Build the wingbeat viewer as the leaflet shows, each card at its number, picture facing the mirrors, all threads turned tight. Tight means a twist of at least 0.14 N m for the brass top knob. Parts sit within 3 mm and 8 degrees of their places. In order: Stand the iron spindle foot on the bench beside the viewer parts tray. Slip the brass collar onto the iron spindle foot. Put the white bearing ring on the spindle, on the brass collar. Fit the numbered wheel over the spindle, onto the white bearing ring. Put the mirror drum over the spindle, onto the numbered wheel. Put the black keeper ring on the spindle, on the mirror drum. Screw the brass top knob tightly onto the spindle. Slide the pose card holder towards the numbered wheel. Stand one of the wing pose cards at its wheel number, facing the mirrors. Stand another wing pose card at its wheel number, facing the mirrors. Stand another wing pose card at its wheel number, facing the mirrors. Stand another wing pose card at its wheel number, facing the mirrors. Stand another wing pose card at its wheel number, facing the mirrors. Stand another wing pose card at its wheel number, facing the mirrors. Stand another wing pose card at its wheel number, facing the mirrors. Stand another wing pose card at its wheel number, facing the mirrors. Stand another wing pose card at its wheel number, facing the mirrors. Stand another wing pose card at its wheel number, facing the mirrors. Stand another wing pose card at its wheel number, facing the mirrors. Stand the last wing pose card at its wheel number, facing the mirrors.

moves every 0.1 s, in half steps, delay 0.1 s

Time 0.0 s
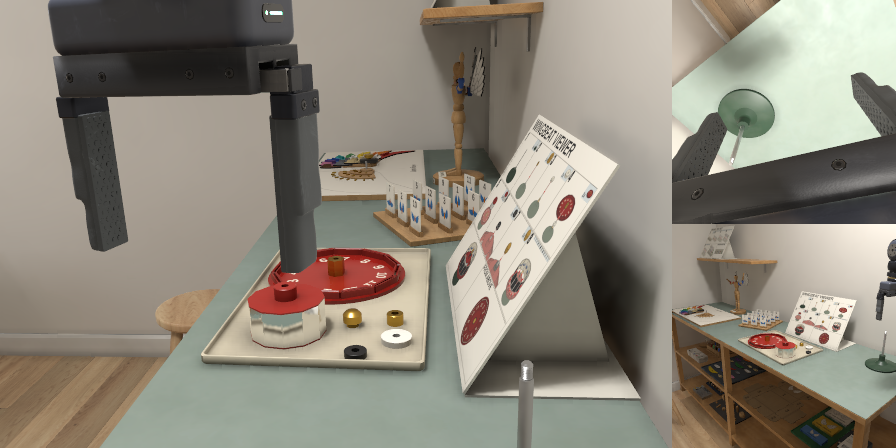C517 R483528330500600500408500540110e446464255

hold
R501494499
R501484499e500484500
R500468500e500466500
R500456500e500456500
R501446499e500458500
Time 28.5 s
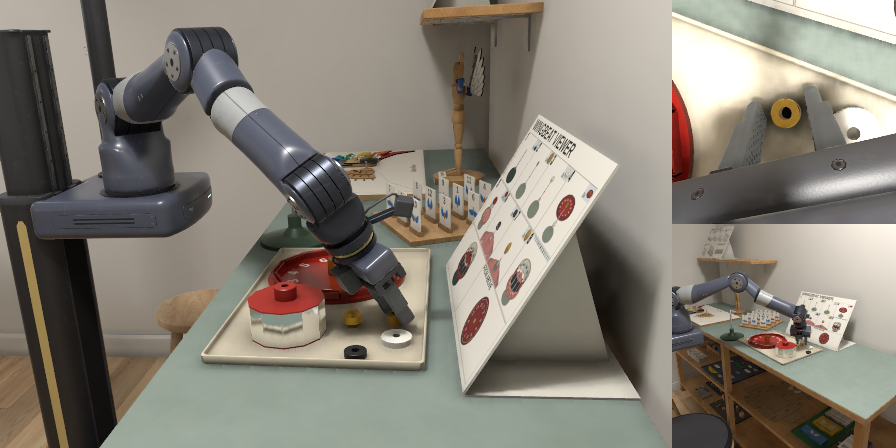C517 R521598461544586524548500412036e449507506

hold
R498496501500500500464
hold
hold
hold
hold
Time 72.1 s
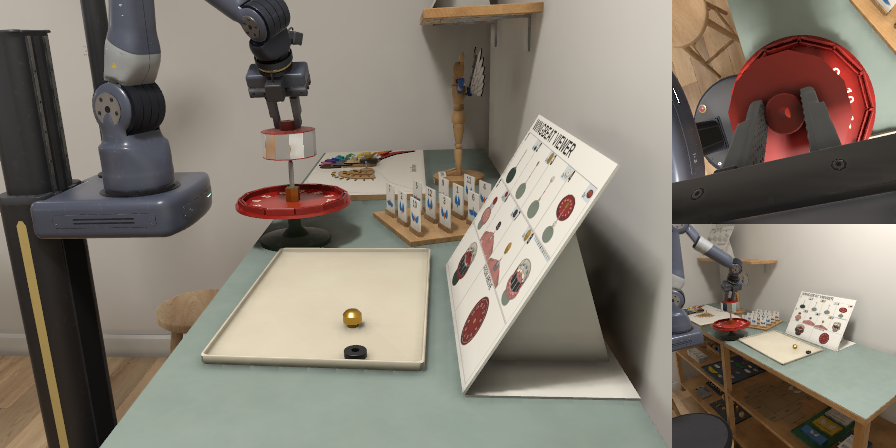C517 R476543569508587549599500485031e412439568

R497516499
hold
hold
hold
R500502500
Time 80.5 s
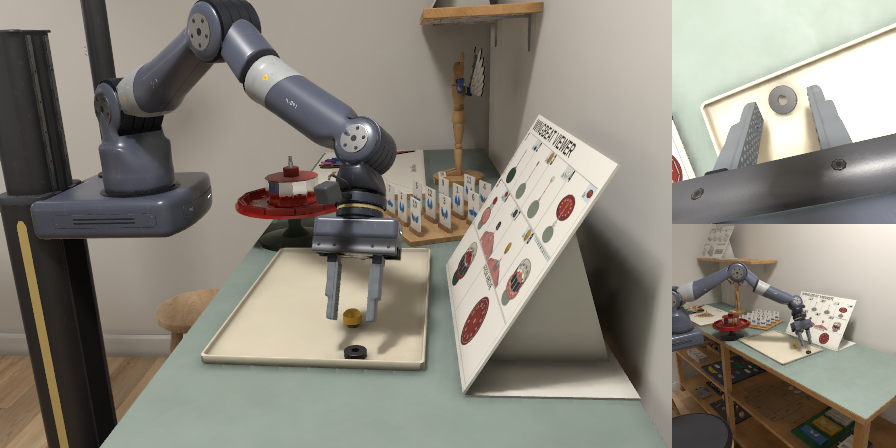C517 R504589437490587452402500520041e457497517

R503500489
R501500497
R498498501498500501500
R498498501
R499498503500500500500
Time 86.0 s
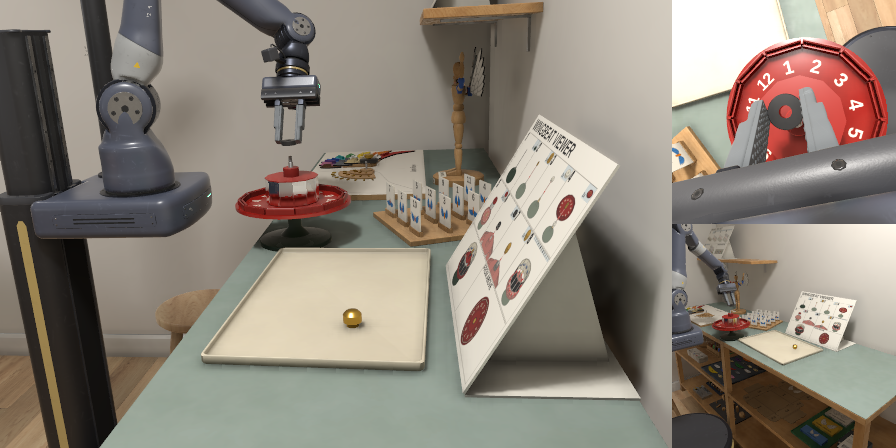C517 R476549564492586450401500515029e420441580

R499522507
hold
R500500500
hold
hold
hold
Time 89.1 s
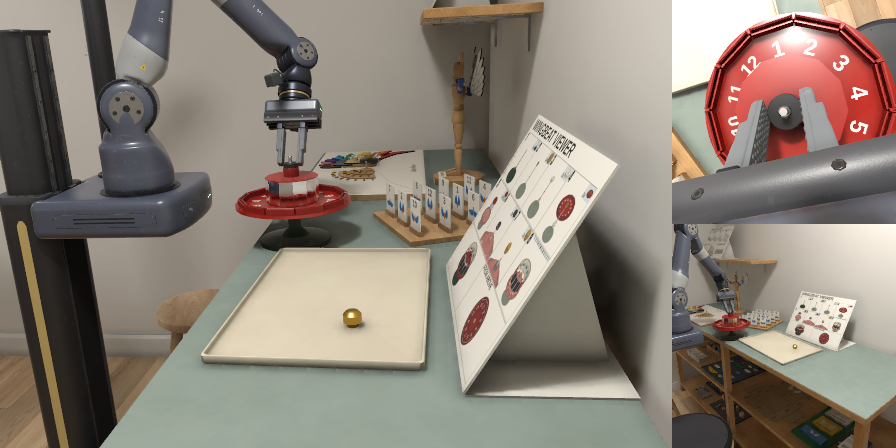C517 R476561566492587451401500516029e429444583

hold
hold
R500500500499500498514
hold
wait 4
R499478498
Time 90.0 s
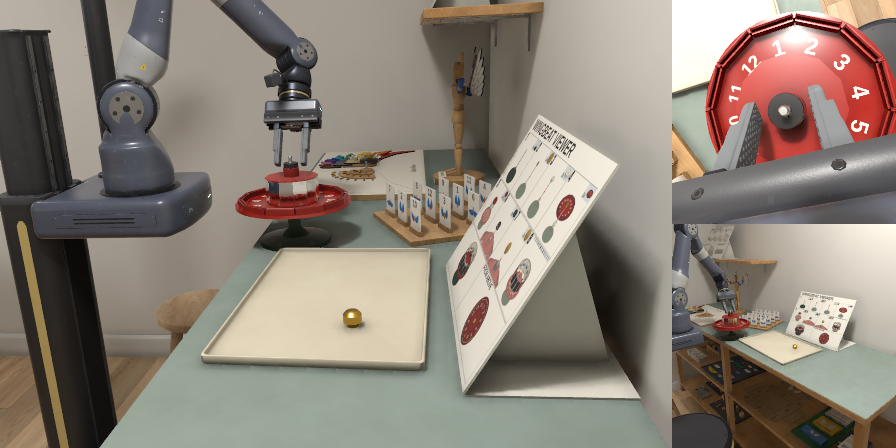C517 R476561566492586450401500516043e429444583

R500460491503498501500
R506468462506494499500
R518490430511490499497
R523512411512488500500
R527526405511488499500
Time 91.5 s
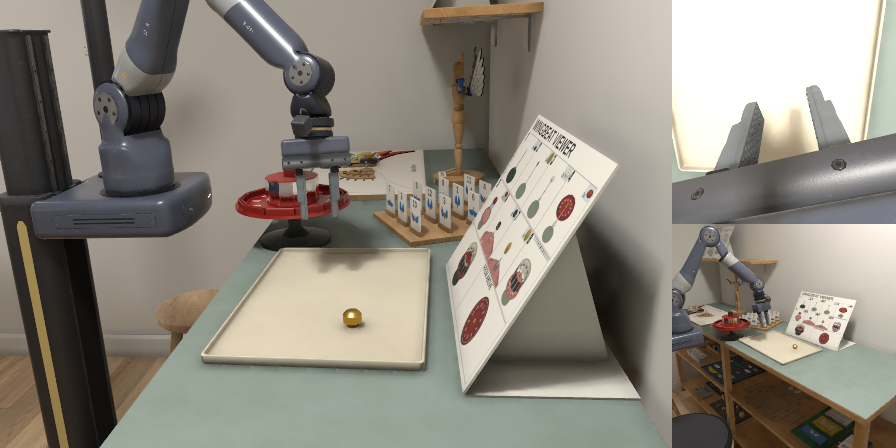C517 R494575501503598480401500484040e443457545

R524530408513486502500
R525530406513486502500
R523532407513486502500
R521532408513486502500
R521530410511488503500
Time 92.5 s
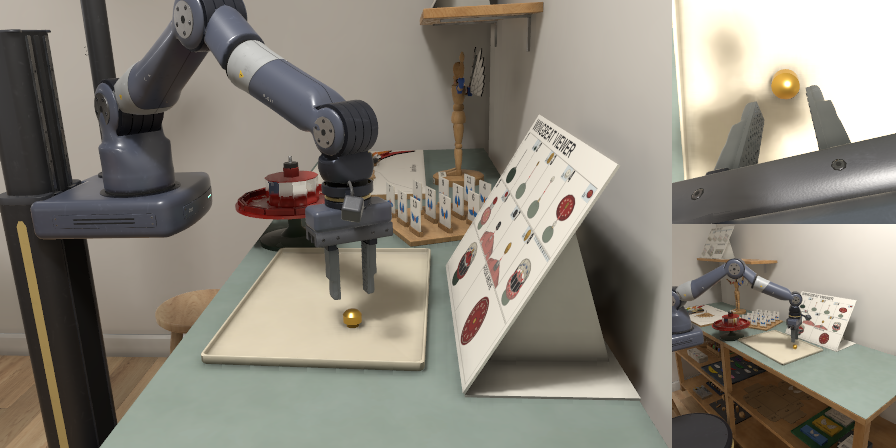C517 R505589460500600500407500464040e452491515

hold
hold
hold
hold
R497496504
hold
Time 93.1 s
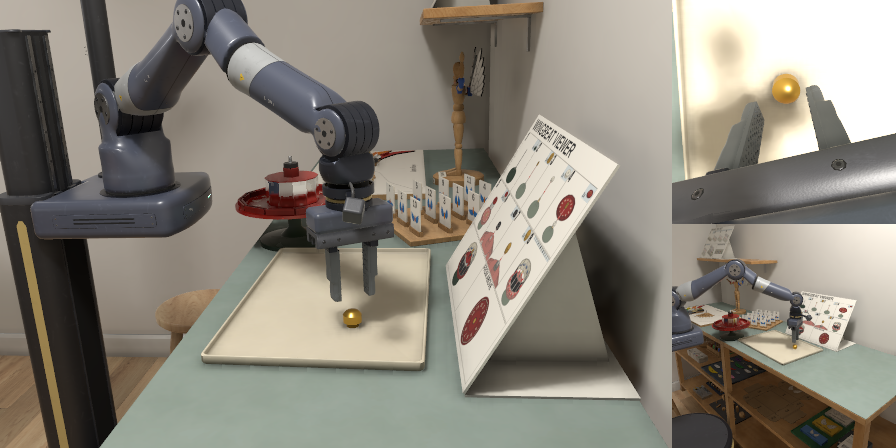C517 R505589460500600500407500464040e453492515

hold
hold
R498512501
R498526501
R497536502
R498538501
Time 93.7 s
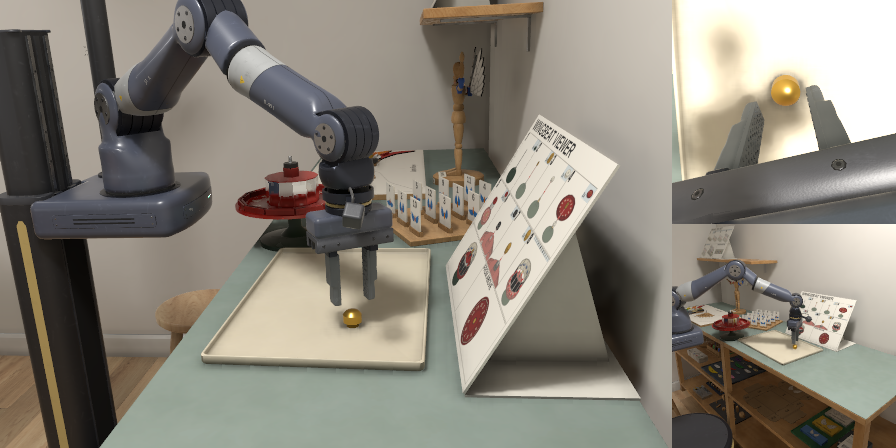C517 R505592460500600500407500464040e453494514

R498534501
R498526501
hold
R498502501
R498498501
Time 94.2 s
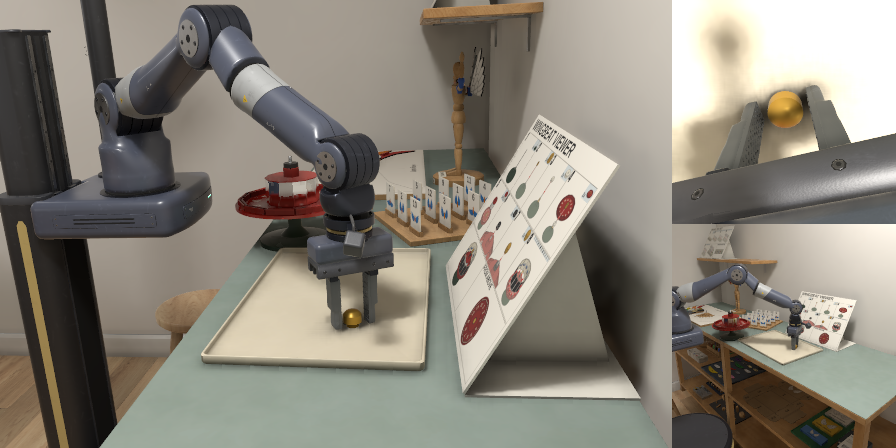C517 R505600460500600500407500464040e454498513

R498498501500500500460
hold
hold
hold
hold
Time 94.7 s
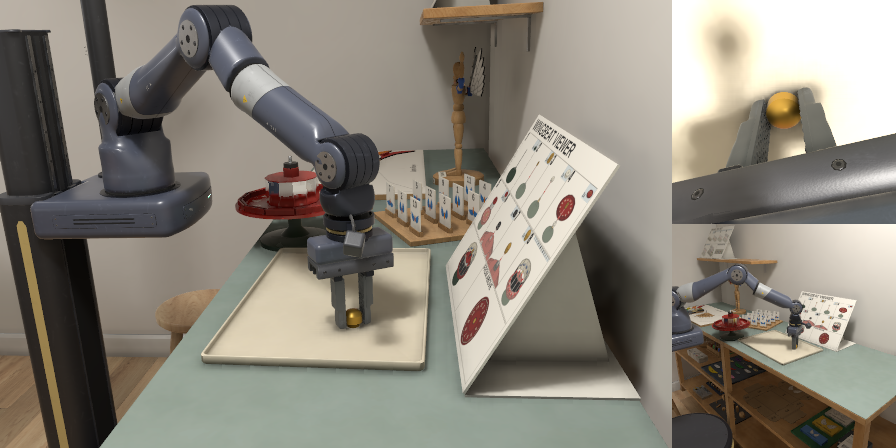C517 R504600460500600500407500464026e454498513

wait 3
R498478508500498500500
R495460519
R486452549499494498500
R478454579500488500500
R474454593500486500500
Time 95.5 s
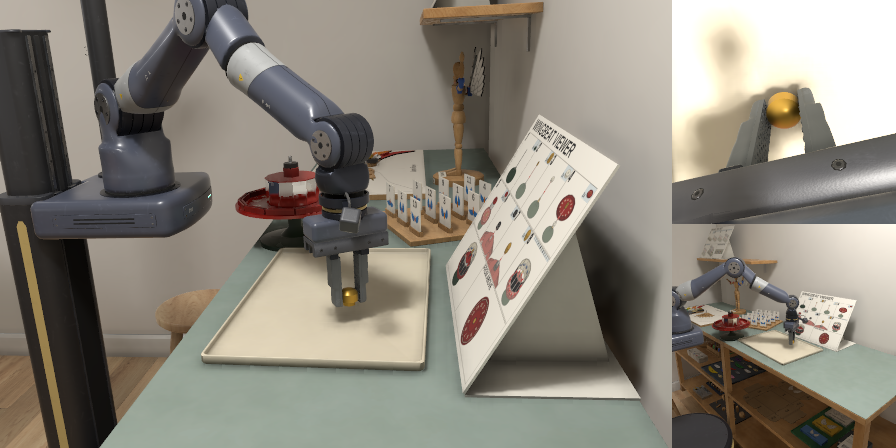C517 R503592467501600500408501461026e453490517

R474456597500486500500
R473456598501486502500
R474456600501486502500
R473456595500488500500
R473456595500488500500
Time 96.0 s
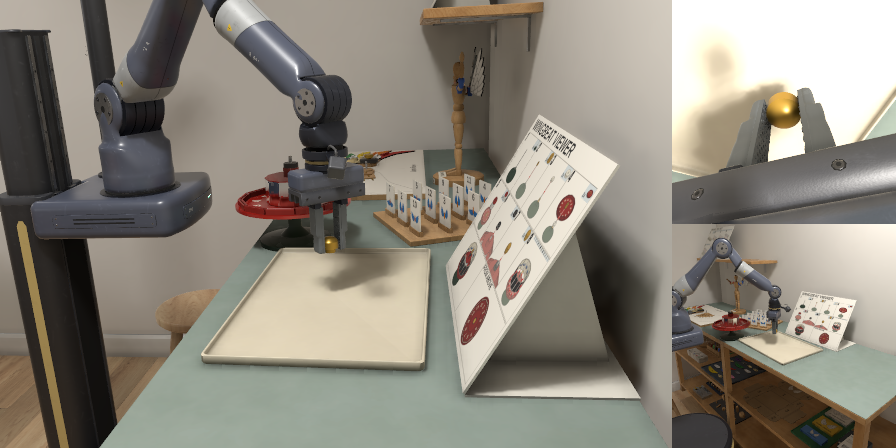C517 R495579496500600499414500448026e446464536

R473456598503486501500
R473456598503486501500
R474456597500486500500
R475456599500486500500
R474456597501486502500
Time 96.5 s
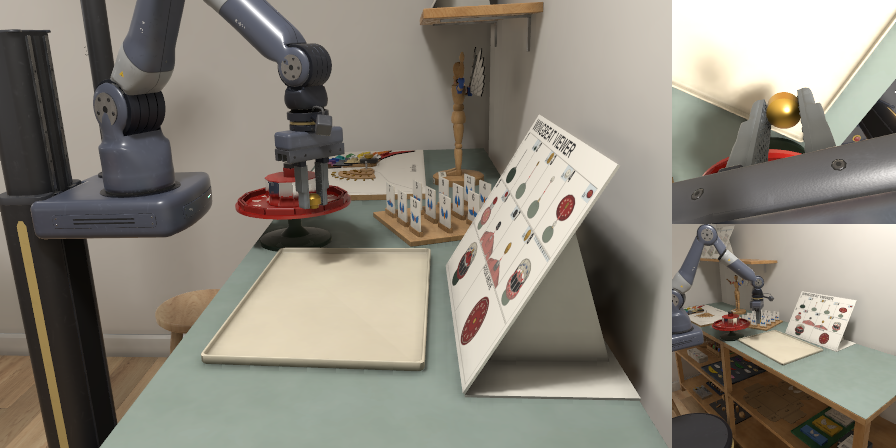C517 R488568523500600499422500438026e435450553

R473458595503488501500
R473458595502488499500
R474456597500486500500
R476456596501486502500
R474456597503486501500
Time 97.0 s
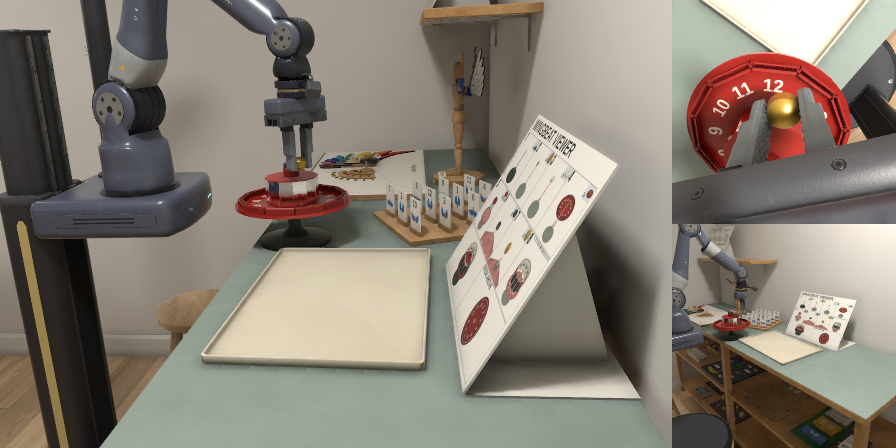C517 R481556549500600499430500428026e421441568

R474460593502486499500
R477468586500488500500
R487496558501492502500
R494520526
R499520507
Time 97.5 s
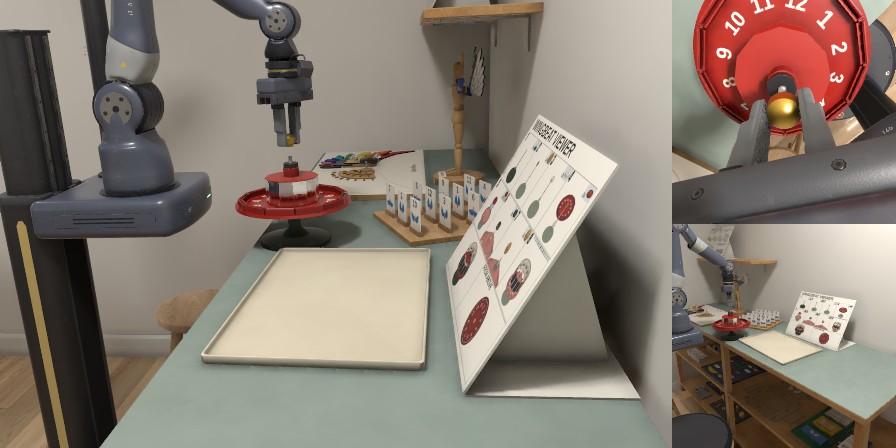C517 R476552567500600499437500422026e411439574

hold
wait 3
R499500498
R501502497
hold
hold
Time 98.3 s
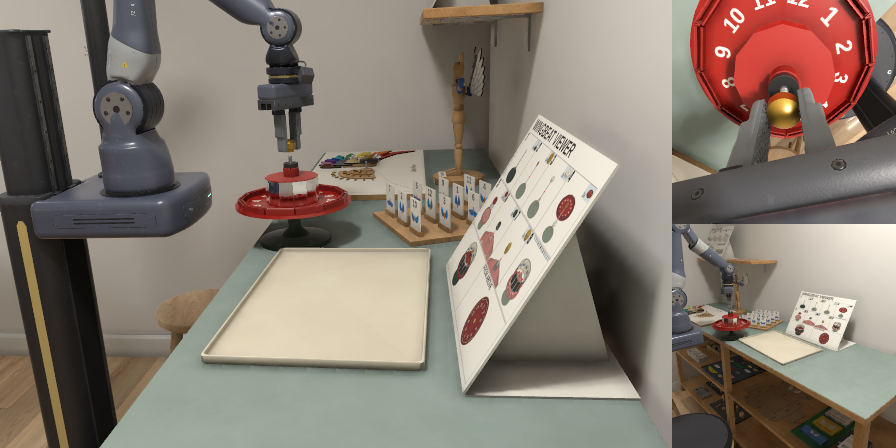C517 R476554567500600500437500422026e413439574

R499498498
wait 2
R499504498
R497508499
R497510499
R499510498
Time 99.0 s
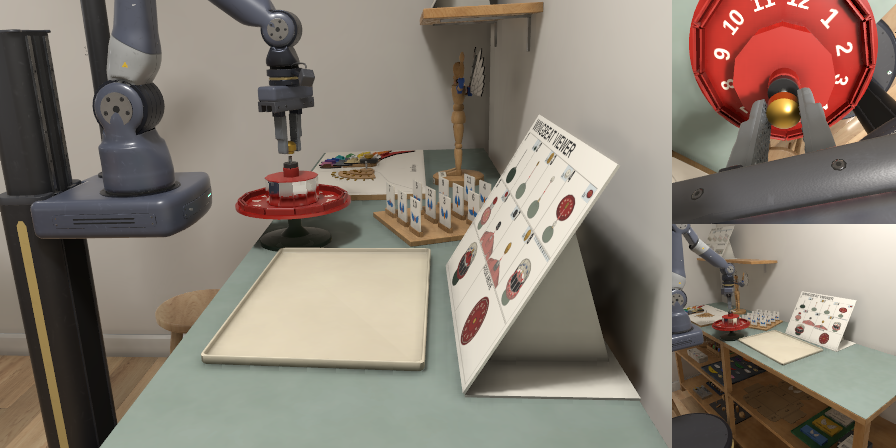C517 R476555567500600500437500422026e415440574

R499510498
R499510498
R500510500
hold
R499498498
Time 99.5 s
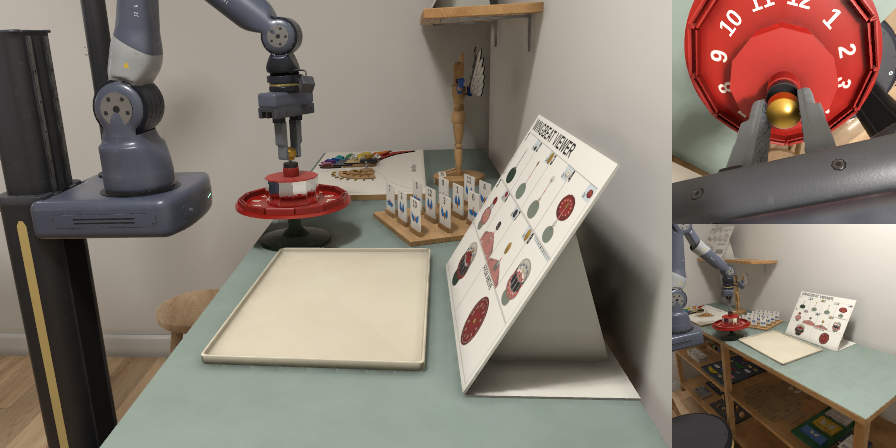C517 R476558567500600500437500422026e416440574

hold
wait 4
R499498498500544500500
R499498498500586500500
R499498498500602500500
R499498498500604500500
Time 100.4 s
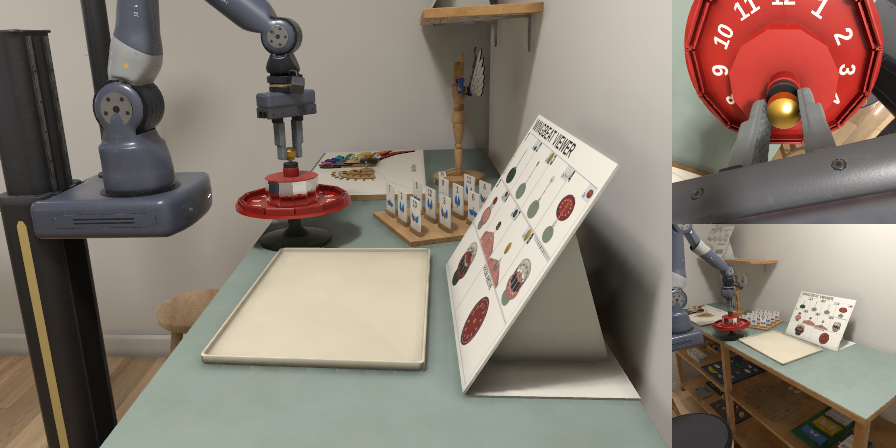C517 R476558567500600500416500446026e416440574

R499498498500606500500
R499498498500604500500
R499498498500606500500
R499498498498606501500
R499498498498604501500
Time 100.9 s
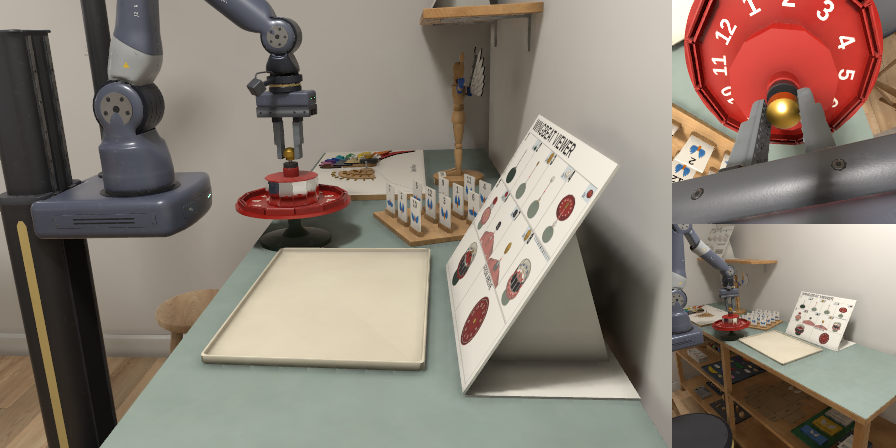C517 R476558567500600501408500539026e416440574

R499498498500604500500
R499498498500606500500
R499498498500606500500
R499498498500604500500
R499498498500604500500
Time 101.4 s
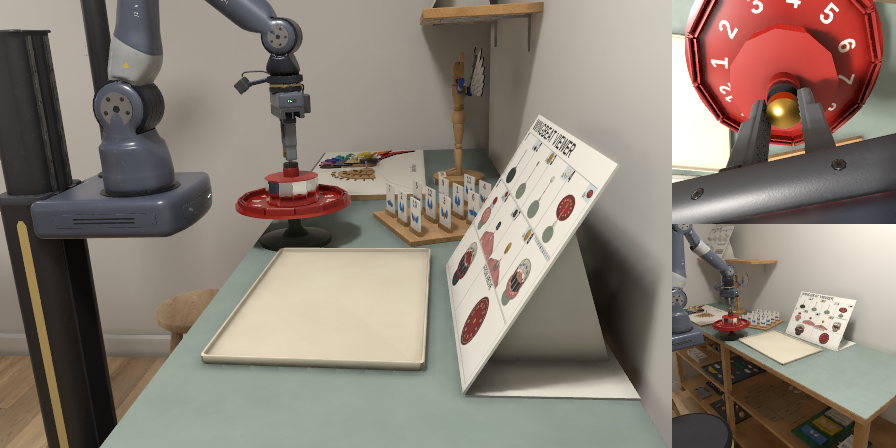C517 R476558567500600500482500598026e416440574

R499498498500606500500
R499498498500606500500
R499498498500602500500
R499498498500604500500
R499498498498604501500
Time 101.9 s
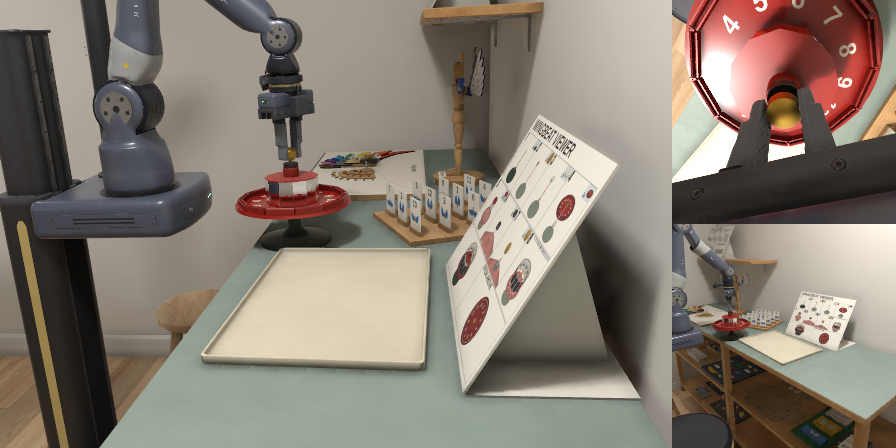C517 R476558567500600501572500570026e416440574

R499498498498606501500
R499498498500604500500
R499498498500604500500
R499498498500606500500
R499498498500606500500
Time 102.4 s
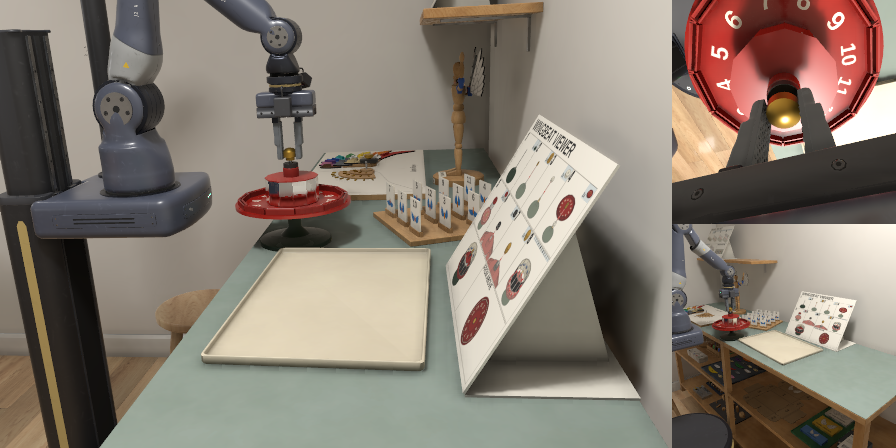C517 R476558567500600500595500470026e416440574

R499498498500604500500
R499496498500606500500
R499496498500606500500
R499498498500598500510
R499498498500560500508
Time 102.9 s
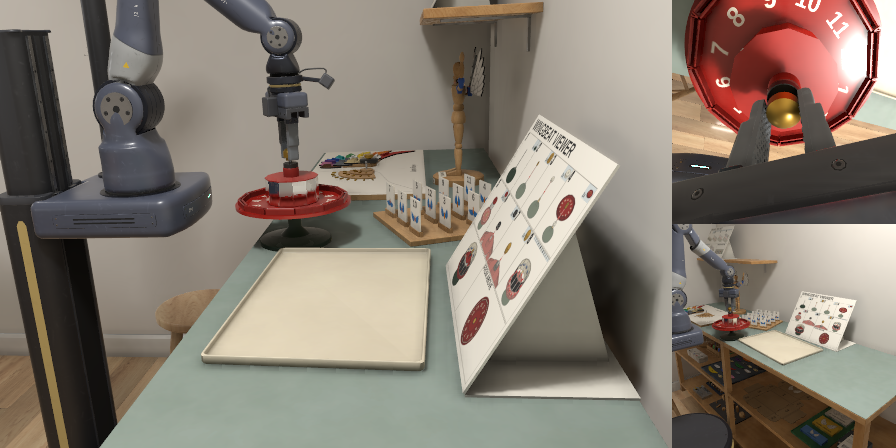C517 R476558567500600500529500404026e416440574

R499498498500522500500
hold
R498500501500492500500
R498500501500454500500
R499498498500412500500
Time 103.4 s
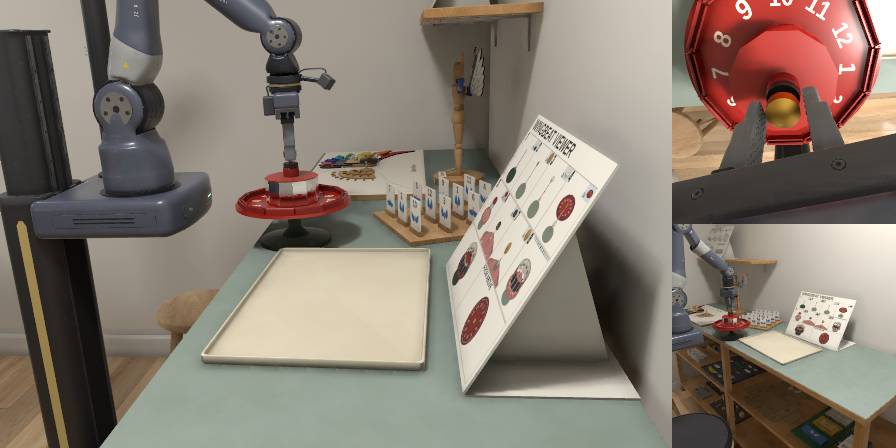C517 R476558567500600500513500401034e416440574

R499498498500392500500
R499500498500390500500
R500500500500388500500
R500500500500388500500
R497500499500390500500
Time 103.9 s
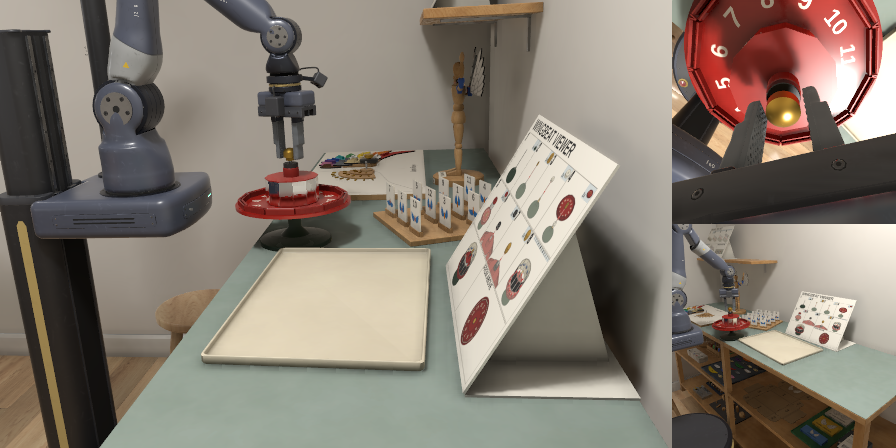C517 R476558567500600500588500452034e416440574

R497500499500388500500
R499498498500388500500
R500498500500390500500
R500500500500388500500
R500500500500388500500
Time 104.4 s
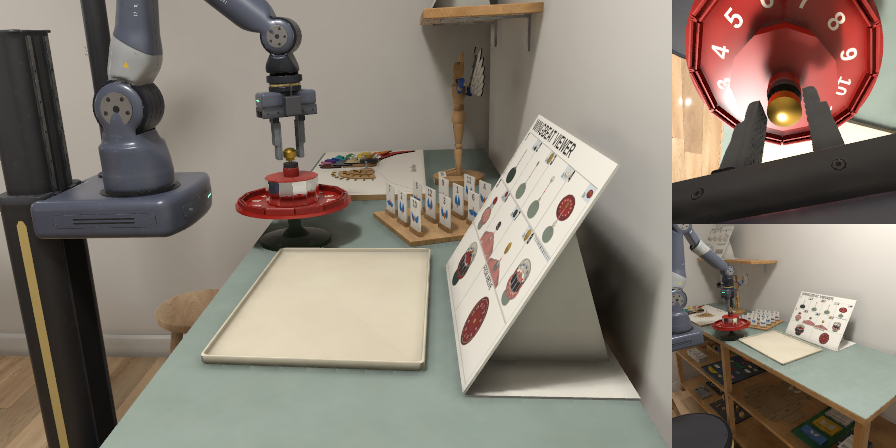C517 R476558567500600500586500551034e416440574

R499500498500388500500
R499500498500390500500
R499500498500390500500
R499498498500390500500
R500498500500388500500
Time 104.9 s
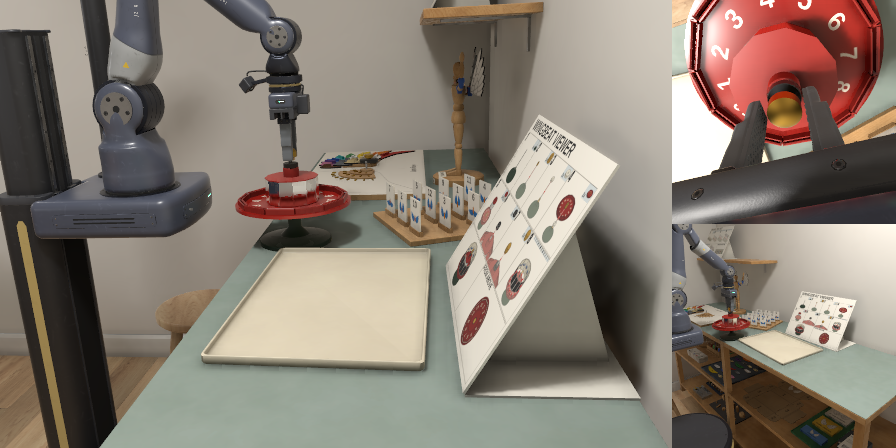C517 R476558567500600500499500600034e416440574

R498500501500388500500
R497500499498388501500
R499500498500388500500
R500498500500390500500
R500500500500388500500
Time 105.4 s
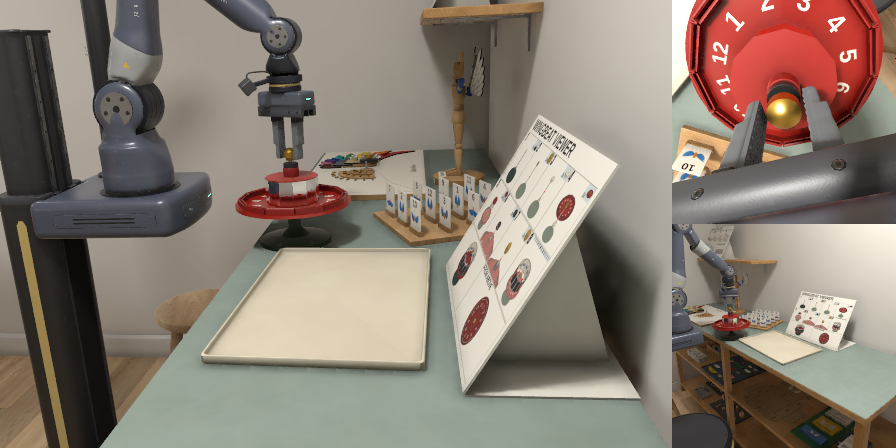C517 R476558567500600500409500541034e416440574

R499500498500388500500
R499500498500388500500
R499498498500390500500
R500498500500390500500
R500500500500390500500
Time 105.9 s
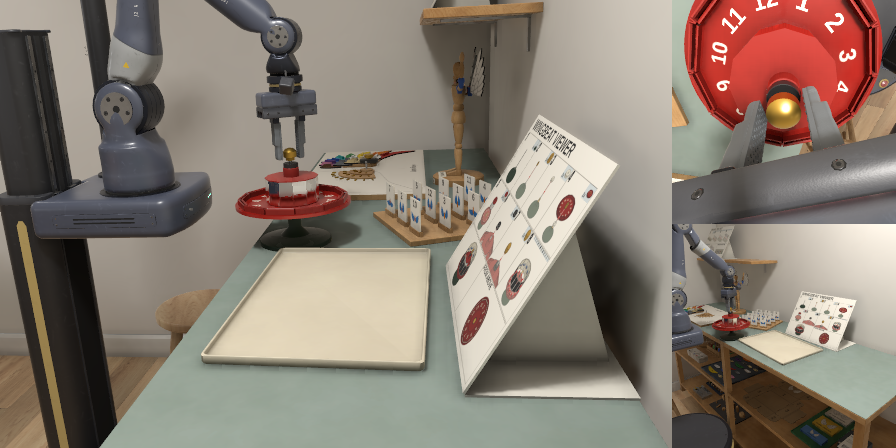C517 R476558567500600500419500441034e416440574

R500500500500396500500
R499500498500434500500
hold
hold
R498498501502500499466
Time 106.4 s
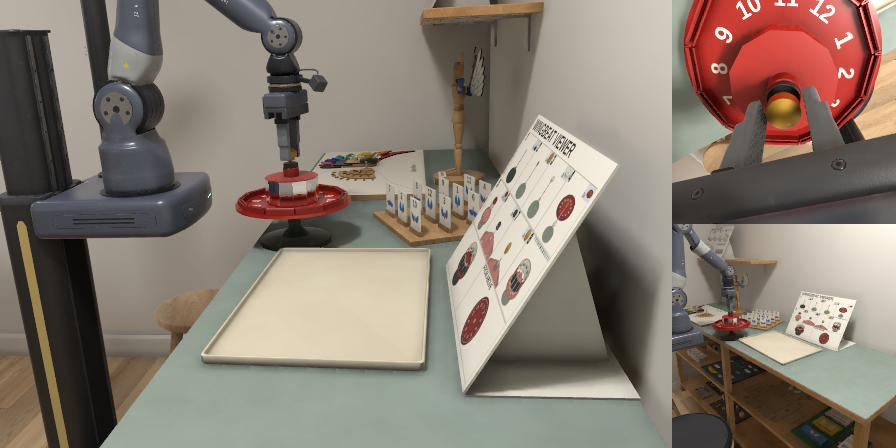C517 R476558567500600500467500406034e416440574

hold
R499500498500500500500
R499500498
hold
hold
R499500498500546500500
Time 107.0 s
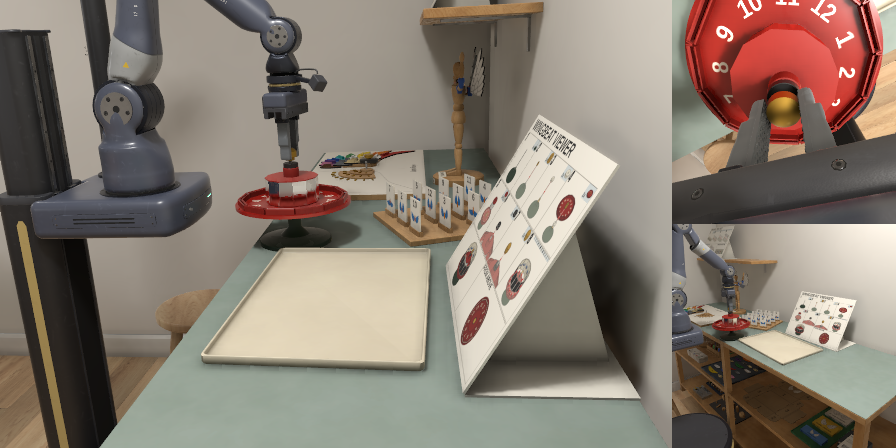C517 R476558567500600500467500406026e416440574

R499500498500594500500
R499500498500612500500
R499500498500612500500
R499500498500612500500
R499500498500612500500
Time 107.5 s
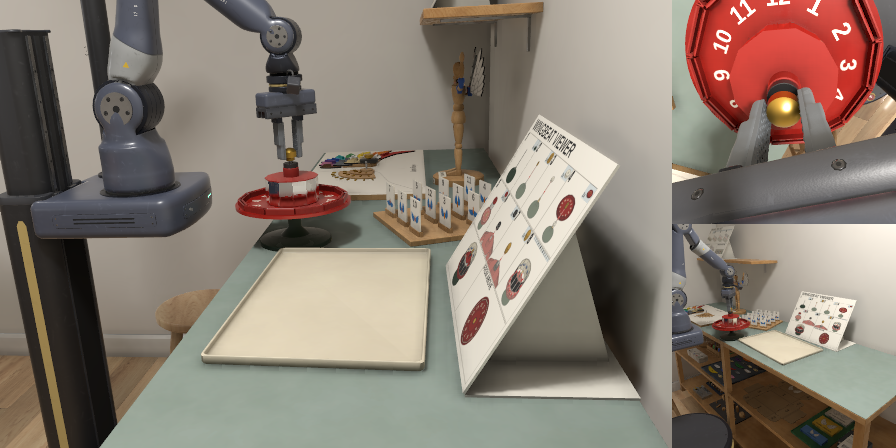C517 R476558567500600500407501464026e416440574

R499500498500610500500
R499500498500610500500
R499500498500612500500
R499500498500612500500
R499500498500612500500
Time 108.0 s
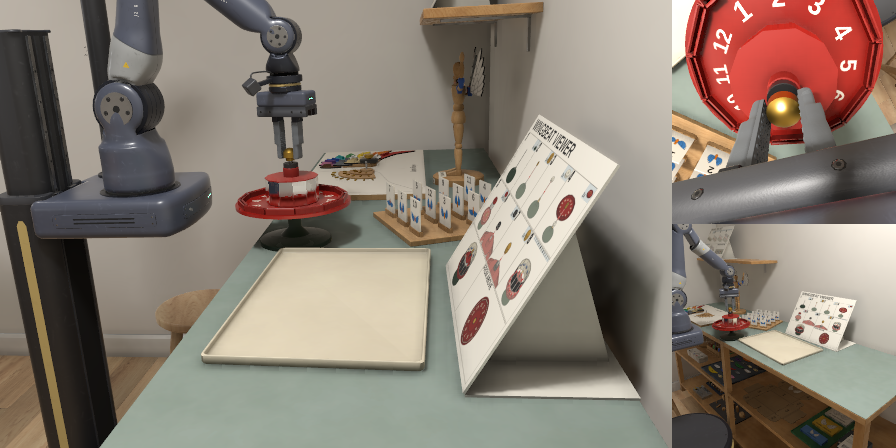C517 R476558567500600500415500553026e416440574

R499500498500610500500
R499500498500610500500
R499500498500612500500
R499500498500610500500
R499500498500612500500
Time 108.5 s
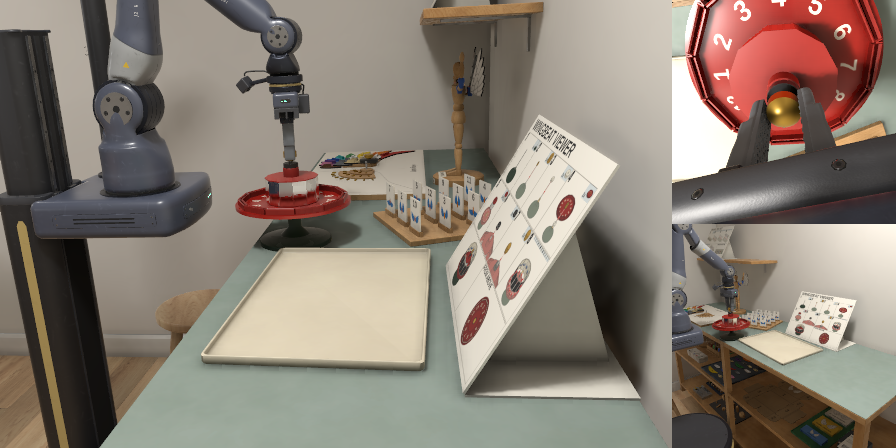C517 R476558567500600500503500600026e416440574

R499500498500612500500
R499498498500614500500
R499498498500612500500
R499498498500612500500
R499498498500610500500
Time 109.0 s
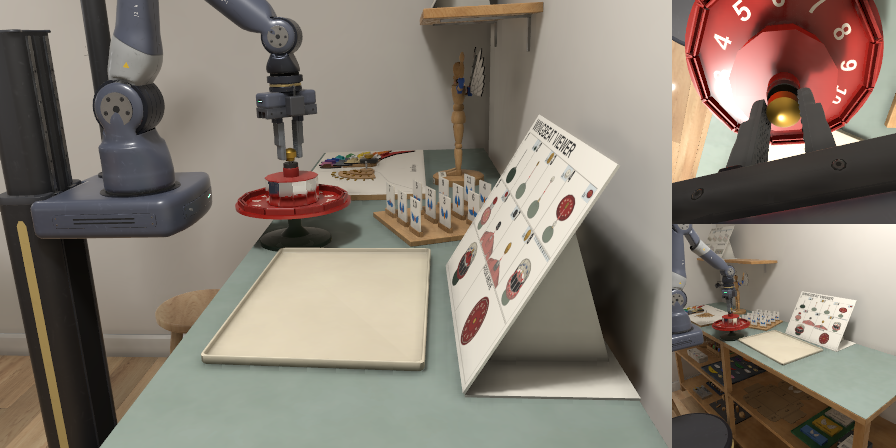C517 R476558567500600500588500547026e416440574

R499498498500612500500
R499498498500612500500
R499498498500614500500
R499498498500612500500
R499498498500612500500
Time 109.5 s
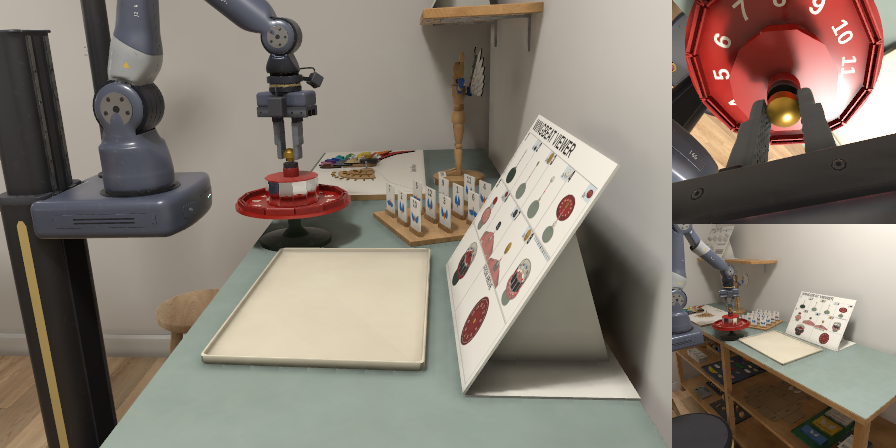C517 R476558567500600500585500448026e416440574

R499498498500612500500
R499498498500604500510
R499498498500564500507
R499498498500522500500
hold
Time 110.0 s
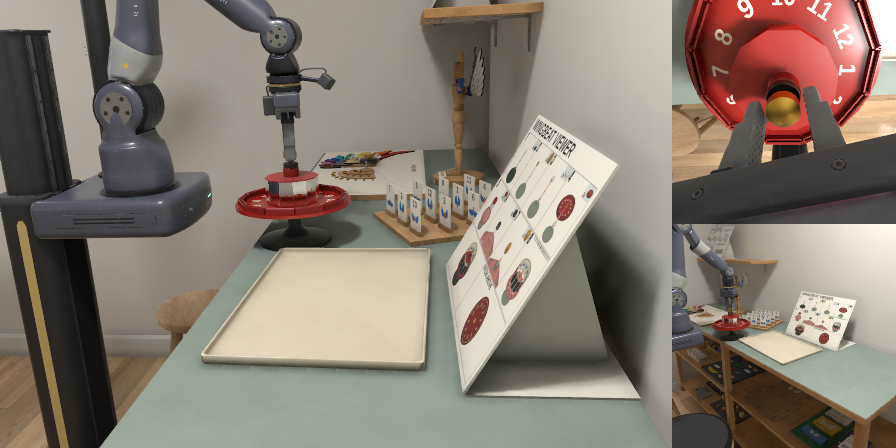C517 R476558567500600500510500401033e416440574

R500500500500492500500
R498500501500454500500
R498500501500412500500
R499500498500392500500
R499500498500388500500
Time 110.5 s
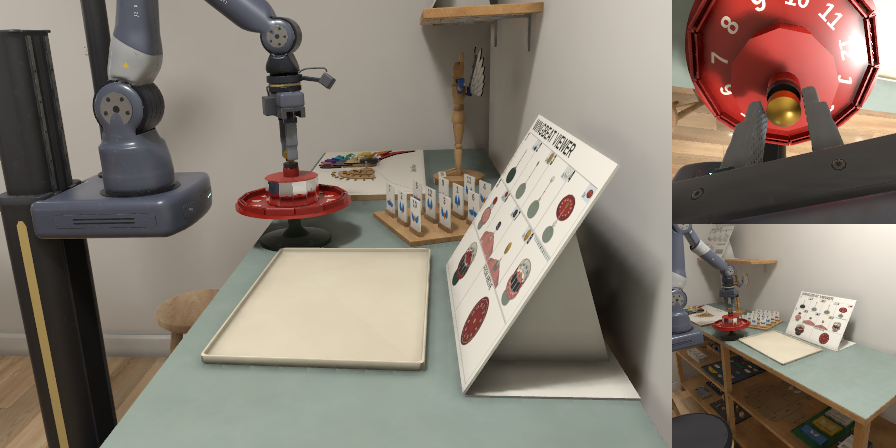C517 R476558567500600500541500409033e416440574

R499500498500388500500
R500500500500388500500
R500500500500390500500
R499498498500388500500
R497498499500388500500
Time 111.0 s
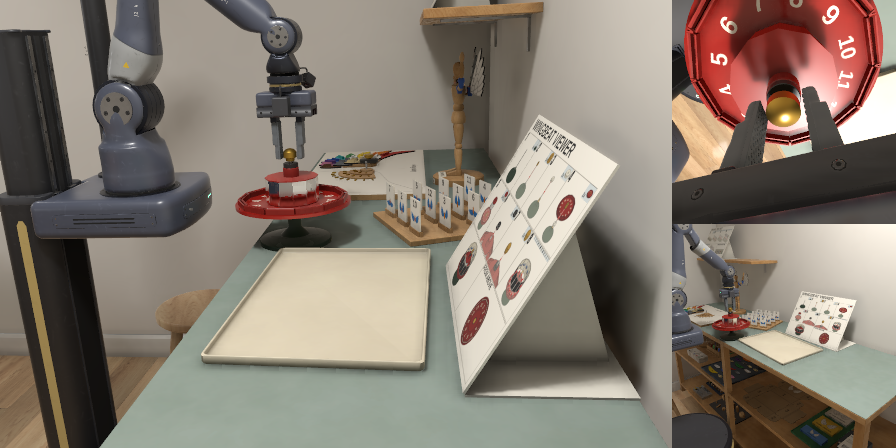C517 R476558567500600500600500500033e416440574

R497500499500388500500
R500500500500390500500
R500500500500388500500
R500500500500388500500
R499498498500390500500
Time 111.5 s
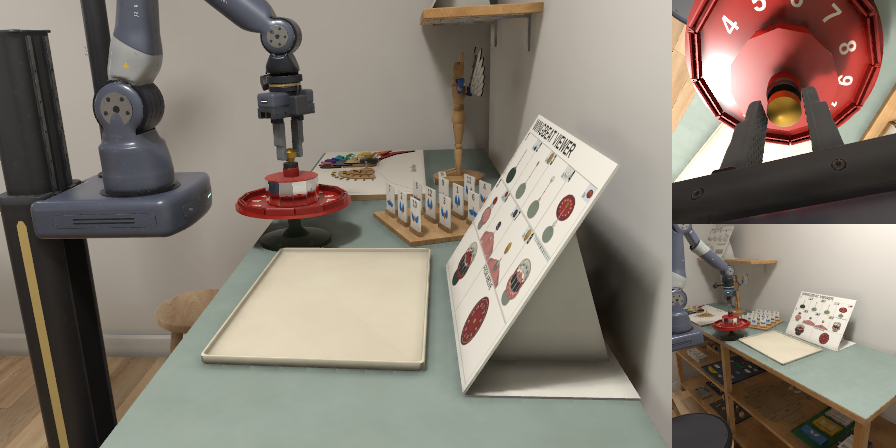C517 R476558567500600500549500587033e416440574

R499498498500390500500
R499500498500388500500
R499500498500390500500
R498500501500388500500
R498498501500388500500
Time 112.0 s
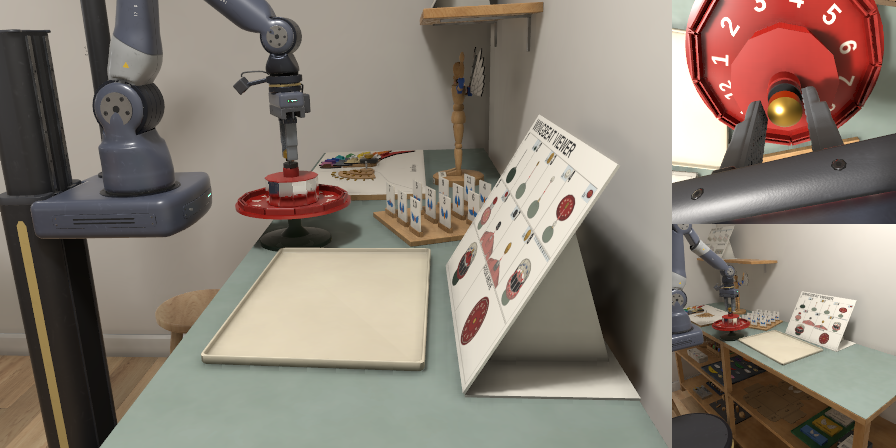C517 R476558567501600500460500591033e416440574

R499500498498388501500
R499500498498390501500
R500500500500390500500
R500498500500388500500
R499498498500388500500
